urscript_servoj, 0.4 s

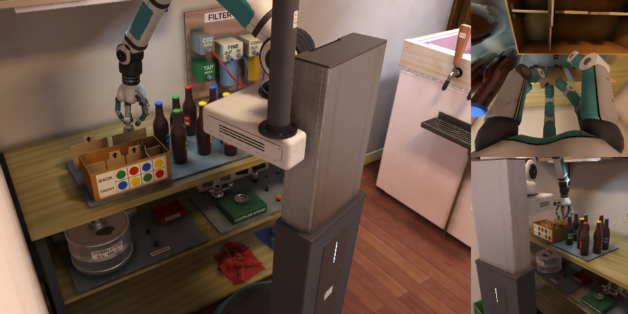R joints -12 47 97 3 31 -12, 624 127 185, 8 4 -100, 92 37 9, 21, tips 0 -18 147, 41 -13 147, 11 15 147, -11 15 147, -41 -13 147. Torso joints 862. Base. Camera -579 899 888, 57 -63 -52, -73 -68 1
servoj([-0.2098, 0.8221, 1.6899, 0.0467, 0.5436, -0.2098])
rq_move(222)
set_thumb([0.000, -0.018, 0.147])
set_index([0.041, -0.013, 0.147])
set_middle([0.011, 0.015, 0.147])
set_ring([-0.011, 0.015, 0.147])
set_little([-0.041, -0.013, 0.147])
set_torso([0.862])
set_base([0.000, 0.000, 0.0000])

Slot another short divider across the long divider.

servoj([-0.1943, 0.9137, 1.5308, 0.0034, 0.6510, 0.1194])
